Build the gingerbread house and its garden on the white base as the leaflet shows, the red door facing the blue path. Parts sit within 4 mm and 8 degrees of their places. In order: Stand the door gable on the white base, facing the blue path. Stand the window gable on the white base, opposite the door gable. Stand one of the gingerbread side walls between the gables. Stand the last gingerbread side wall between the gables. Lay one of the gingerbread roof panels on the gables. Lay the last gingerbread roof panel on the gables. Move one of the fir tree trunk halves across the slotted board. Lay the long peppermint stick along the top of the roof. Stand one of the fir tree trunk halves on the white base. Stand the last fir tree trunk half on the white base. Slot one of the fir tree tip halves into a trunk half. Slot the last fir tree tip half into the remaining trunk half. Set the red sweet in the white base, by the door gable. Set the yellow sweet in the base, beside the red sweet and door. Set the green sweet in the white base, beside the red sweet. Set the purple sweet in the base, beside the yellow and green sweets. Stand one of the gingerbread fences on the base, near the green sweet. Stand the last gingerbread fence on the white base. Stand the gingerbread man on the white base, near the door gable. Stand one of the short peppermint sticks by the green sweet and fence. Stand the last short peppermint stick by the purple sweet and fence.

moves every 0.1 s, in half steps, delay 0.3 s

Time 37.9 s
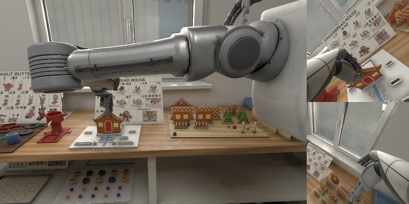C516 R595469481470594513480481596104t509490633i525612635m507613635r489613631e695461460 L439572465496600506497505400002t517459634i525440635m507440635r489453560e445506351

Lt498487496
Lt498487495
Lt498487495
Lt498487495
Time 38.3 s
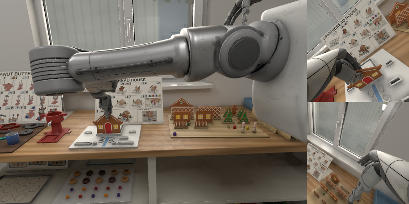C516 R594469481470594513480481596104t509490633i525612635m507613635r489613631e695461460 L438575465499600505498505400002t517459634i525440635m507440635r489453560e445508351

Lt498487495
L501498498t499491497i500504498m499504498
L501500498t500498500i500501500m500501500
Lt500501500i500499500m500499500
L504498498
Lt500501500i500499500m500499500
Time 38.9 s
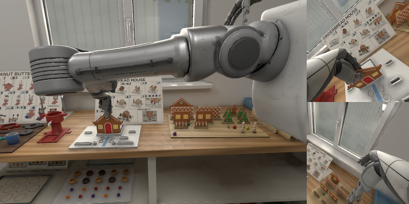C516 R595469481470594513480481596104t509490633i525612635m507613635r489613631e695461460 L438575465499600505498505400002t517459634i525440635m507440635r489453560e445508351

Li500499500m500499500
Lt499503500i500496500m500496500
L501494498t499507500i500493500m500493500r500502504
L502488497t498510500i500490500m500490500r500503507
L502474497r500503507
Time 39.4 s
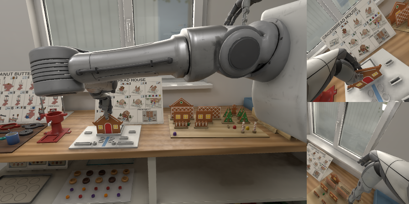C516 R595469481470594513480481596104t509490633i525612635m507613635r489613631e695461460 L438575465499600505498505400007t517461635i526438635m507438635r489453560e445508351

L507462500r500501506
L524454507r500500504
L542454520r500500503
L568466538
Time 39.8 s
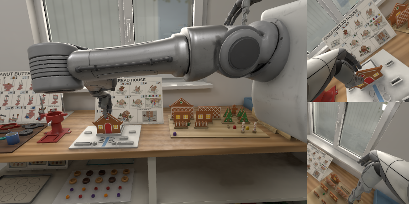C516 R594469481470594513480481596104t509490633i525612635m507613635r489613631e695461460 L438572465499600506498506400026t515470635i526428635m507428635r489456567e445506351

L589480550500502500500
L598488558
L600492559
L598492558
